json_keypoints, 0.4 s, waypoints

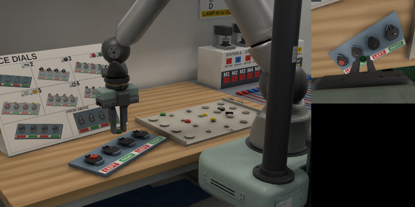R 376 276 83, 0 0 -100, -8 -100 0, 20. Base. Camera -608 863 507, 77 -56 -29, -59 -81 0
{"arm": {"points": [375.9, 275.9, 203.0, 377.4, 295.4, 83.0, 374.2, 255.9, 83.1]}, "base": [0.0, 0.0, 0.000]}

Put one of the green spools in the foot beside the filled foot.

{"arm": {"points": [377.5, 300.4, 178.8, 377.9, 315.9, 58.8, 377.4, 284.7, 58.8]}, "base": [0.1, 0.0, 0.000]}
